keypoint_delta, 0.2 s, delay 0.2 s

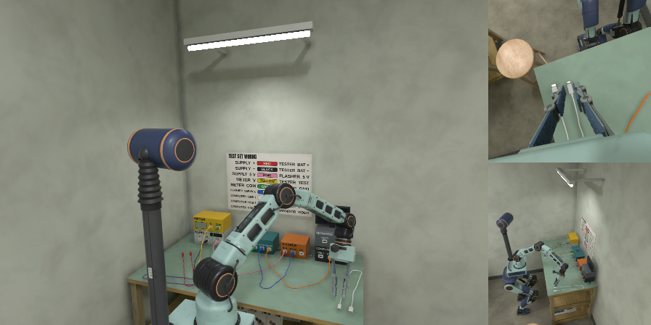R 360 704 1114, -17 93 -34, -90 -1 43, 22. Base. Camera 1510, 0 15 99, 100 3 0

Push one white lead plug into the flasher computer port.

R499504500502500500502500499 B500500500
